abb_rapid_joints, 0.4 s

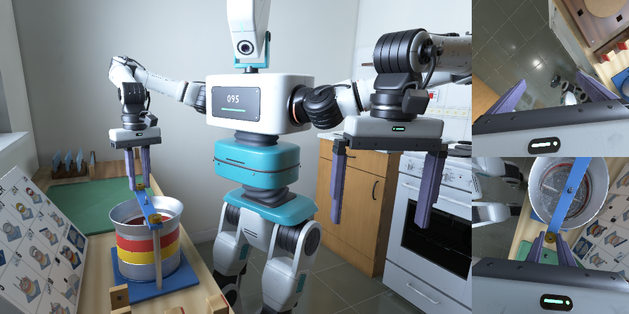R joints 115 37 -113 117 -75 75 -11, 389 -141 203, 0 0 -100, 100 -10 0, 29. L joints 42 117 -37 122 111 -87 54, 270 470 274, 0 0 -100, 64 -77 0, 128. Torso joints 368. Base. Camera 750 609 484, -69 -68 -24, -70 71 1
T_ROB_R: MoveAbsJ [114.7,37.3,-112.8,116.5,-75.3,75.5,-10.9], vmax, fine, tool0;
T_ROB_R: g_MoveTo 29.1;
T_ROB_L: MoveAbsJ [42.5,117.3,-36.7,121.6,111.5,-86.9,53.6], vmax, fine, tool0;
T_ROB_L: g_MoveTo 128.0;
Set_torso [368.1];
Set_base [0.0,0.0,0.0];

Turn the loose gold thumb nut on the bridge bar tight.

T_ROB_R: MoveAbsJ [119.1,35.4,-117.5,116.2,-72.1,72.0,39.1], vmax, fine, tool0;
T_ROB_R: g_MoveTo 23.1;
T_ROB_L: MoveAbsJ [42.5,117.3,-36.5,121.4,111.7,-87.2,53.4], vmax, fine, tool0;
Set_torso [365.9];
